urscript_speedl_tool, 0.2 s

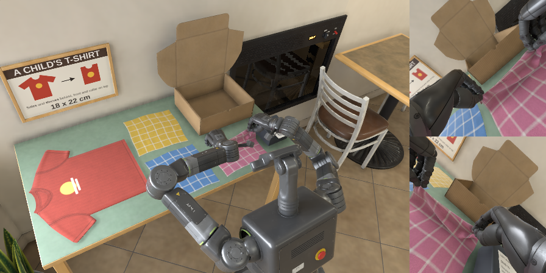R 270 1073 1117, -26 92 29, -62 -39 68, 0, tips 15 49 121, 21 55 125, 5 54 124, -12 50 122, -28 52 109. L 100 1073 1019, -11 92 37, 29 39 -88, 0, tips 15 -45 124, 22 -53 127, 4 -49 125, -12 -47 122, -28 -49 109. Base. Camera 1157, 3 71 70, 100 -4 0

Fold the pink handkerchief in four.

speedl(in_tool([0.005, -0.045, -0.008, -0.21, 0.00, 0.00]), a=5) # right
rq_move(255) # right
set_thumb([0.000, 0.000, 0.000]) # right
set_index([0.000, 0.000, 0.000]) # right
set_middle([0.000, 0.000, 0.000]) # right
set_ring([0.000, 0.000, 0.000]) # right
set_little([0.000, 0.000, 0.000]) # right
speedl(in_tool([0.013, 0.048, -0.012, 0.21, -0.02, 0.01]), a=5) # left
rq_move(255) # left
set_thumb([0.000, 0.000, 0.000]) # left
set_index([0.000, 0.000, 0.000]) # left
set_middle([0.000, 0.000, 0.000]) # left
set_ring([0.000, 0.000, 0.000]) # left
set_little([0.000, 0.000, 0.000]) # left
set_base([0.000, 0.000, 0.00])
